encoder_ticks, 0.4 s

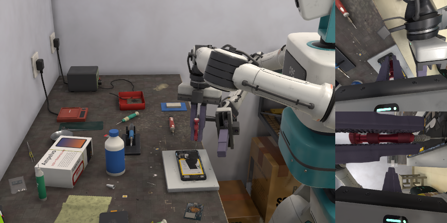R joints 31 65 -74 126 -7 22 -29, 311 -11 86, 15 99 -5, -16 -3 -99, 0. L joints 103 -17 -102 73 104 -86 163, 380 -128 73, 3 13 -99, -97 24 0, 11. Torso joints 276. Base. Camera 432 973 646, 3 -91 -41, -100 -4 1
2404,2788,1205,3481,1966,2295,1719,0,3215,1857,890,2875,3231,1065,3901,11,276,0,0,2048

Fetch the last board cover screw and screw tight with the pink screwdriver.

2404,2788,1205,3480,1966,2295,1720,0,3207,1888,907,2953,3168,1087,3544,0,276,0,0,2048
